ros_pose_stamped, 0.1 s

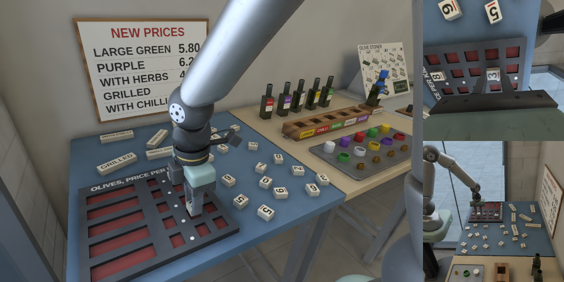R 384 121 47, 0 0 -100, -100 2 0, 29. Base. Camera 53 264 413, 76 -42 -50, -47 -88 2
pose: {position: {x: 0.3843, y: 0.1207, z: 0.0467}, orientation: {x: -0.699, y: 0.715, z: -0.001, w: 0.000}}
gripper: {position: 0.0289}
base: {forward: 0.0000, left: 0.0000, turn_left: 0.000}

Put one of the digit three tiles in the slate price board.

pose: {position: {x: 0.3843, y: 0.1207, z: 0.0357}, orientation: {x: -0.699, y: 0.715, z: -0.001, w: 0.000}}
gripper: {position: 0.0191}
